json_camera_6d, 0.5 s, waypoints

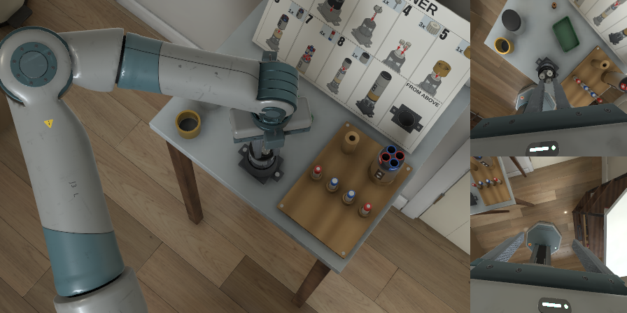R 248 332 860, 0 34 94, 50 81 -29, 128. L 58 -14 1203, 0 33 94, 99 -16 5, 23. Camera 1253, -1 -33 -94
{"right": {"position": [0.248, 0.332, 0.860], "rotation": [0.865, -0.473, 0.165, 0.501, 0.815, -0.292], "gripper": 0.128}, "left": {"position": [0.058, -0.014, 1.203], "rotation": [-0.170, -0.931, 0.324, 0.985, -0.162, 0.054], "gripper": 0.023}}

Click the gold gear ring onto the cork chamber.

{"right": {"position": [0.248, 0.332, 0.860], "rotation": [0.865, -0.474, 0.164, 0.501, 0.815, -0.290], "gripper": 0.128}, "left": {"position": [0.003, -0.053, 1.195], "rotation": [0.118, -0.938, 0.327, 0.993, 0.109, -0.047], "gripper": 0.072}}
